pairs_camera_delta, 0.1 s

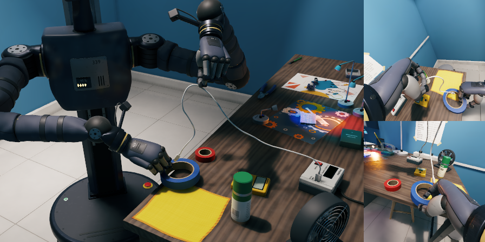R -45 131 1078, 46 61 65, 80 2 -60, 5, tips 16 32 124, 16 57 126, 6 45 63, -10 42 56, -22 41 51. L 49 -82 951, -18 96 21, -20 -24 95, 0, tips 17 -40 107, 19 -52 108, 7 -45 64, -10 -43 56, -22 -41 51. Camera 652, -2 -88 -47

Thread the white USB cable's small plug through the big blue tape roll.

R: position x=+0 y=-1 z=+0 rotation rx=-0.1 ry=+0.0 rz=+0.0 grip=-5 thumb thumb_x=+1 thumb_y=+17 thumb_z=-6 index index_x=+3 index_y=-18 index_z=-7 middle middle_x=+0 middle_y=-1 middle_z=+0 ring ring_x=+0 ring_y=+0 ring_z=+0 little little_x=+1 little_y=-1 little_z=+1 | L: position x=+1 y=+0 z=+1 rotation rx=+0.0 ry=+0.1 rz=+0.1 thumb thumb_x=+1 thumb_y=-6 thumb_z=-4 index index_x=+1 index_y=+6 index_z=-3 middle middle_x=+0 middle_y=+0 middle_z=+0 ring ring_x=+0 ring_y=+0 ring_z=+0 little little_x=+0 little_y=+0 little_z=+0
